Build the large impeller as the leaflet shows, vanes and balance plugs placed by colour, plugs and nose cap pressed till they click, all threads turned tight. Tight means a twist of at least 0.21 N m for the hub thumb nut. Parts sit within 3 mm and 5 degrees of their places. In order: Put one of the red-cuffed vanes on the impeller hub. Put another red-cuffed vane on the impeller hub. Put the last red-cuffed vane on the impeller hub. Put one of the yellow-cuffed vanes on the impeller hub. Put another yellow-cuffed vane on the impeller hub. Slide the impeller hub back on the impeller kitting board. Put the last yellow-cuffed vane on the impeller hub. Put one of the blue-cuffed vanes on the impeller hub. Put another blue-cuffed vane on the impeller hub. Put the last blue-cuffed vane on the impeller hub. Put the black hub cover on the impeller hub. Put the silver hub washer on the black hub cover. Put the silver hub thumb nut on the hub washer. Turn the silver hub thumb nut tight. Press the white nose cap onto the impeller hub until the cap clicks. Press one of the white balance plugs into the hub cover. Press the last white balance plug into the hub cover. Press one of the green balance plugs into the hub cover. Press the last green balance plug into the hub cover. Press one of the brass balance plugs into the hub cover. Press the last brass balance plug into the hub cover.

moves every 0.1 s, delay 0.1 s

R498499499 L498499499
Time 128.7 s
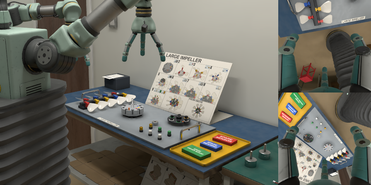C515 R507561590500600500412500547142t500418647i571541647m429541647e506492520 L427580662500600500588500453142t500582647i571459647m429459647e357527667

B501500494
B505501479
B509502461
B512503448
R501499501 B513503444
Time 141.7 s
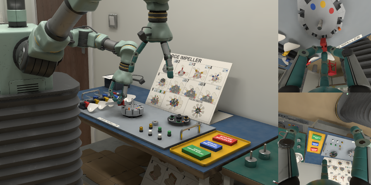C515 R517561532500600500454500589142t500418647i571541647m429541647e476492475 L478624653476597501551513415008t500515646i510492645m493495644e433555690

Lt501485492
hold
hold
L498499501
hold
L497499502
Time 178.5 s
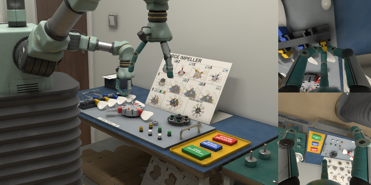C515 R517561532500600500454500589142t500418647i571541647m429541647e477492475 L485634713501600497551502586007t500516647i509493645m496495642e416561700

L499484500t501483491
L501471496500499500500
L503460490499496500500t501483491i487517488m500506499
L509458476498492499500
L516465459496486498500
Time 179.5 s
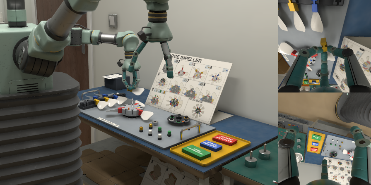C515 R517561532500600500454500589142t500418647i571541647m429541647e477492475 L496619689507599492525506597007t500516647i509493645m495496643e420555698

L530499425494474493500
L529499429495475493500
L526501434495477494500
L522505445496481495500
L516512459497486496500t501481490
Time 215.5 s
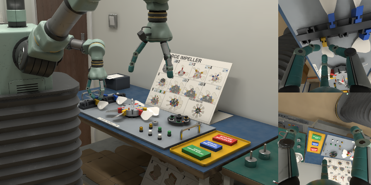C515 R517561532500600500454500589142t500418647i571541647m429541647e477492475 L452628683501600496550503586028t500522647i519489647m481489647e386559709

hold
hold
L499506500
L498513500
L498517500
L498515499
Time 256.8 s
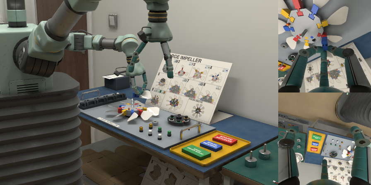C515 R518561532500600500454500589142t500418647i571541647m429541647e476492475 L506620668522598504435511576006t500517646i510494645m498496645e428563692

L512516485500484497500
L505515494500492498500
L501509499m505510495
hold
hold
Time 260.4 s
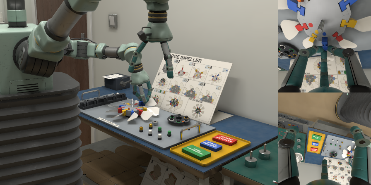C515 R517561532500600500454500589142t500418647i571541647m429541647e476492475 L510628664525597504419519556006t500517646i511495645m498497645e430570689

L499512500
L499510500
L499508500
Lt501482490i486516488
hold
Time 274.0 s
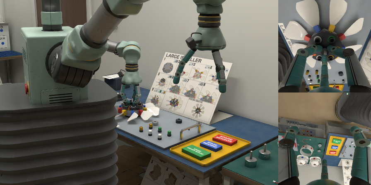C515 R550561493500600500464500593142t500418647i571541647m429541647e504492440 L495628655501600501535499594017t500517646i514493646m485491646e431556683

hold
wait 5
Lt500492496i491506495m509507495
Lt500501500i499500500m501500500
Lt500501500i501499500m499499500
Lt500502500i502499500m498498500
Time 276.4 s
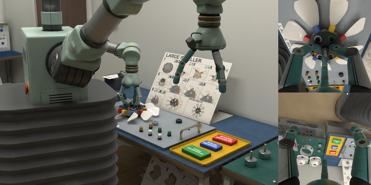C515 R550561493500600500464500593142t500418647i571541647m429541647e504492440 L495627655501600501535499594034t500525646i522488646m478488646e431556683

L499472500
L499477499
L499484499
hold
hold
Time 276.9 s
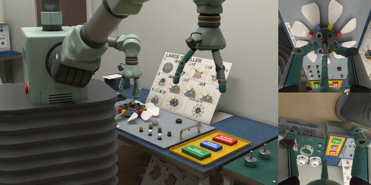C515 R550561492500600500464500593142t500418647i571541647m429541647e504492440 L495618655501600501535499594034t500525646i522488646m478488646e430553683

hold
hold
Lt500501500
Lt500509503i507496503m493496503
Lt500523505i523487506m477486506
Lt500541503i537479503m463479503
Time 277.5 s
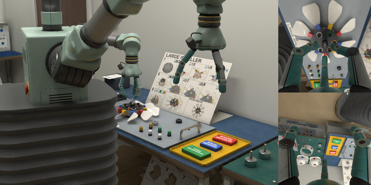C515 R550561492500600500464500593142t500418647i571541647m429541647e504492440 L495617655501600501535499594044t500531648i526485648m474485648e430552683

Lt500543498i540477497m460477497
Lt500532495i528483494m472484494
hold
Lt500507498
hold
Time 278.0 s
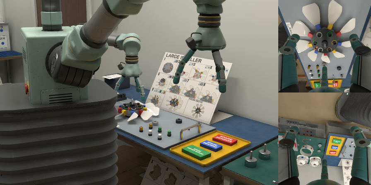C515 R550561492500600500464500593142t500418647i571541647m429541647e504492440 L495617655501600501535499594142t500581647i570459647m430460647e430552683

Lt500501500i501500500m499499500
L500499499t500494500i496502500m504502500
L504499497500501500500t500487500i489506500m511506500
L510500494i490506500m511506500
L515500492t500491500i491506500m510506500
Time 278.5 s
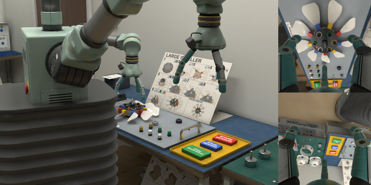C515 R550561493500600500464500593142t500418647i571541647m429541647e504492440 L495617655501600501536499593129t500573647i563463647m437464647e430552683

L519500490500501500500t500494500i491506500m510506500
L524500487t500495500i490506500m510506500
L530500483500502500500t500495500i490505500m510506500
L535500481t500493500i490505500m510506500
L537501480500502500500t500492500i490506500m510506500e543498487
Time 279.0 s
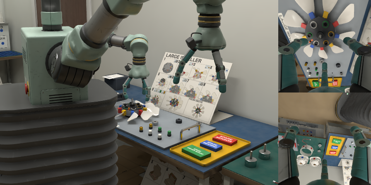C515 R550561493500600500464500593142t500418647i571541647m429541647e504492440 L504618651500600501537499593100t500563647i549472647m452473647e439553681

L538501479500502499500t500491500i490506499m510506497
L539501479500502499500t500491500i490506495m510506493
L539501479500502499500t500491500i490506490m511506489
L540501479500502500500t500492499i489506487m511506489
L540501479500502500500t500489494i490506491m510505493
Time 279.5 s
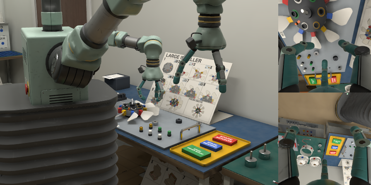C515 R550561492500600500464500593142t500418647i571541647m429541647e503492440 L520619643500600501540499592065t500549647i532481639m469483638e456552676

L540501479500502500500t500488490i491505496m508504497
L540501479t500488488i497502499m503502499
L540501479500502499500t500488491i497502499m502502499
L540501479500502499500t500491496
L539501479t500493499
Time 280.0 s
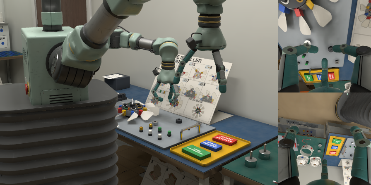C515 R550561492500600500464500593142t500418647i571541647m429541647e503492440 L536620635500600500542500591038t500529633i523487633m478487633e471553667

L539502479500502500500t500505503i496502498m504502498
L539502479500502500500t500507502i499500500m501500500
L539502479500502500500t500497498
L539502480500502499500
L536505481500502499500t500494498
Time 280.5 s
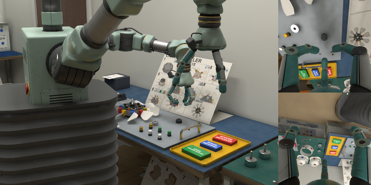C515 R550561492500600500464500593142t500418647i571541647m429541647e503492440 L552621627499600500544500590034t500528634i521488632m480488632e485554654

L533508482
L529512484
L526514486500501499500
L520516490
L514518493500501499500
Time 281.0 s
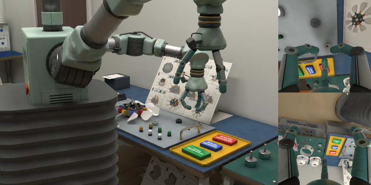C515 R550561492500600500464500593142t500418647i571541647m429541647e503492440 L565625620500600500546500589032t500524633i521488632m479488632e496557640

L508519495
L504519497
L502516498
L500513499
L499509500
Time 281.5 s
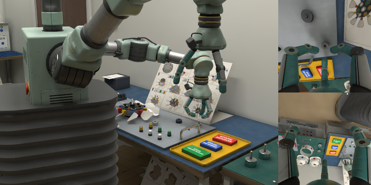C515 R550561492500600500464500593142t500418647i571541647m429541647e503492440 L568633618500600500546500589032t500524633i521488632m479488632e499562633

L499506501
L499504501
hold
L498500500
hold
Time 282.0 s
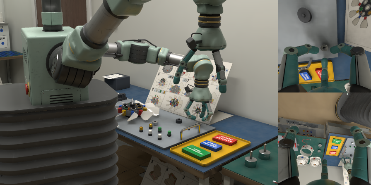C515 R550561492500600500464500593142t500418647i571541647m429541647e503492440 L569635619500600500546500589032t500524633i521488632m479488632e500564632

hold
hold
hold
L496498501
hold
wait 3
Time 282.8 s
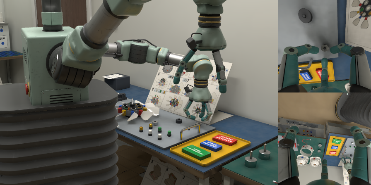C515 R550561492500600500464500593142t500418647i571541647m429541647e503492440 L568635619500600500547500589032t500524633i521488632m479488632e499563632

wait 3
L498506501
L497512501
L497516501
L498513501
L498508500
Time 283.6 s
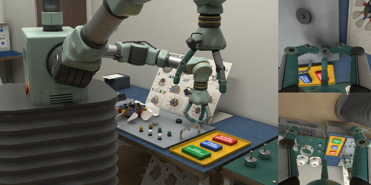C515 R550561492500600500464500593142t500418647i571541647m429541647e503492440 L568639619500600500546500589032t500524633i521488632m479488632e499566632

hold
hold
hold
hold
Lt500496500i496503500m504502500
hold
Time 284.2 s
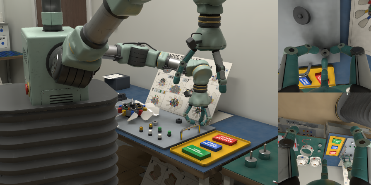C515 R550561492500600500464500593142t500418647i571541647m429541647e503492440 L568641619500600500546500589032t500524633i521488632m479488632e499567631

Lt500496500m504502500
Lt500496500i496502500m504502500
Li496502500m504502500
Lt500496500i496502500m504503500
Lt500501500i496502500m499500500
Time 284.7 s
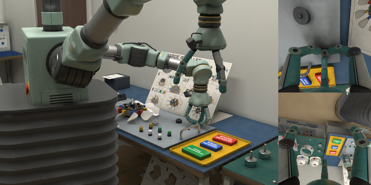C515 R550561492500600500464500593142t500418647i571541647m429541647e503492440 L568641619500600500546500589019t500518633i515491632m485491632e499567631

Lt500500499i499500500m501501500
Lt500498498i497502497m504502497
Li498501498m504502498
hold
Lt500498499
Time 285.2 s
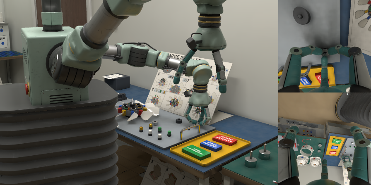C515 R550561492500600500464500593142t500418647i571541647m429541647e503492440 L568641619500600500546500589018t500518632i513492632m485491633e499567632

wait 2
L498493501
L498486501
L498479501
L498475500
L497472501
L495468502
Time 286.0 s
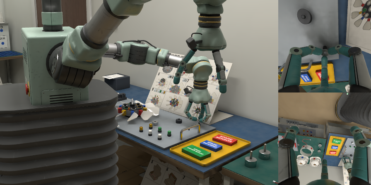C515 R550561492500600500464500593142t500418647i571541647m429541647e503492440 L568636619500600500546500589018t500518632i513492632m485491633e499564633

L492464503
L488460506
L477459511
L465461517
L449470525
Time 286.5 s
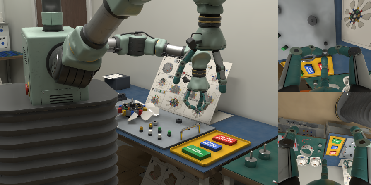C515 R550561492500600500464500593142t500418647i571541647m429541647e503492440 L565623620501600500546500589018t500518632i513492632m485491633e497555639

L435481532m504503498
L425491538t500497499i497501499m504503497
L420496540t500497498i496501498m505504496
L418498541
L418499540
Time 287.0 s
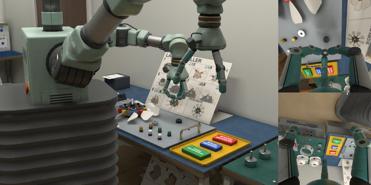C515 R550561492500600500464500593142t500418647i571541647m429541647e503492440 L542615632501600500546499589018t500518632i513492632m485491633e477550662

L418499540
L419500540
L423500538
L429502535
L443508527
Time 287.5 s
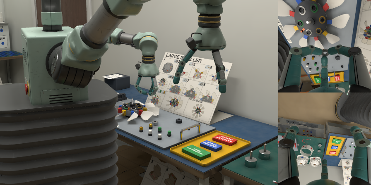C515 R550561492500600500464500593142t500418647i571541647m429541647e503492440 L511615648501600500546499589018t500518632i513492632m486491633e447550679

L458514520i497501498m504503497
L475517511t500498499i498501499m503503498
L487516505
L495511501500500501500
L498505500
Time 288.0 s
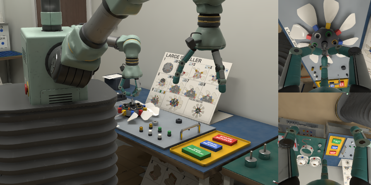C515 R550561493500600500464500593142t500418647i571541647m429541647e504492440 L495620656501600500546500589018t500518632i513492632m485491633e430552683

hold
hold
hold
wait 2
L501499499
hold
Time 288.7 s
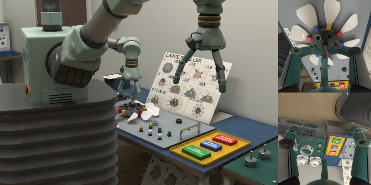C515 R550561493500600500464500593142t500418647i571541647m429541647e504492440 L494622656500600500546500589018t500518632i513492632m485491633e430553683

hold
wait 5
L499499499501500500500
L499500499
L498503499
L499507499
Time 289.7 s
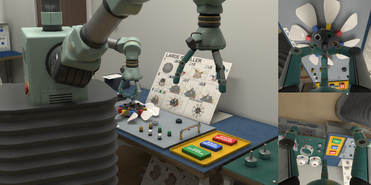C515 R550561493500600500464500593142t500418647i571541647m429541647e503492440 L495622655500600500546500589018t500518632i513492632m485491633e431553683

L499512499
L499515499
L499516500
L499515499
hold
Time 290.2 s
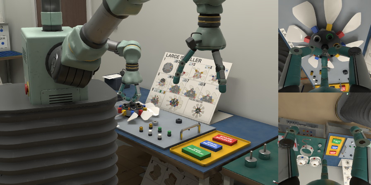C515 R550561492500600500464500593142t500418647i571541647m429541647e504492440 L495627655500600501546500589018t500518632i513492632m485491633e431555683

L499505499
hold
hold
hold
Li499501500m502502499
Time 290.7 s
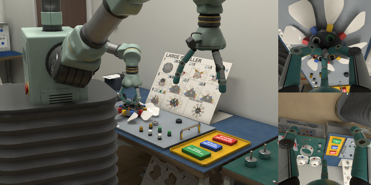C515 R550561492500600500464500593142t500418647i571541647m429541647e503492440 L495629655500600501546500589018t500518632i513492632m485491633e432556683

Lt500499500i499500500m501501500
L499498500t500501500i501500500m499500500
Lt500502500i502499500m498499500
Lt500504500i504498500m497498500
Lt500509500i509495500m492495500
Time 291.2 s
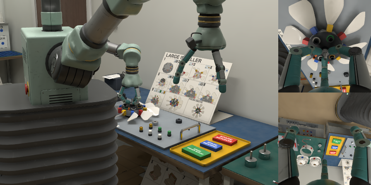C515 R550561492500600500464500593142t500418647i571541647m429541647e504492440 L495629655500600501546500589020t500520633i514492632m484491633e432556683

Lt500507500i508495500
Lt500504500
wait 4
L499498499
L499497499
L499495499
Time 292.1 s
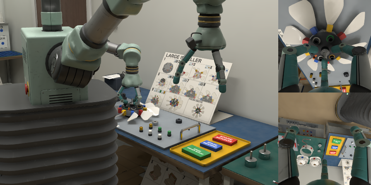C515 R550561492500600500464500593142t500418647i571541647m429541647e504492440 L495629655500600501546500589038t500527633i523486633m477486633e431556683

L499486499
L500475498
L504461493
L510454486500498500500
L523458470500496500500
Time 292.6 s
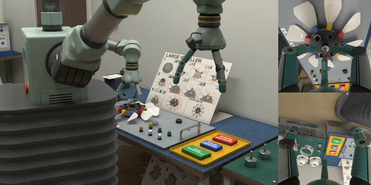C515 R550561493500600500464500593142t500418647i571541647m429541647e504492440 L495623655500600501546500589038t500527633i523486633m477486633e431554683

L535469454500493500500
L545483441500491500500
L550494435500490500500
L547510437500491500500
L540525445499492500500
